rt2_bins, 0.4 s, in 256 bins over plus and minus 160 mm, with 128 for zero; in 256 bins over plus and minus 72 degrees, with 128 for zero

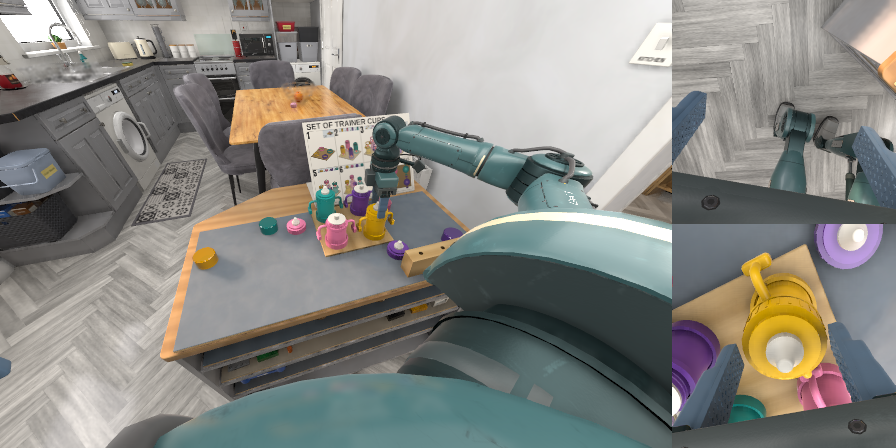R 429 -470 126, 0 1 -100, -84 55 1, 64. L 419 279 200, -1 1 -100, 11 -99 -1, 110. Base. Head -38 41. Camera 95 -52 513, 59 -47 -66, -62 -78 0

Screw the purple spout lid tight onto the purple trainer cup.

0 127 128 145 128 128 131 106 128 128 128 128 128 128 0 128 128 128 128 128
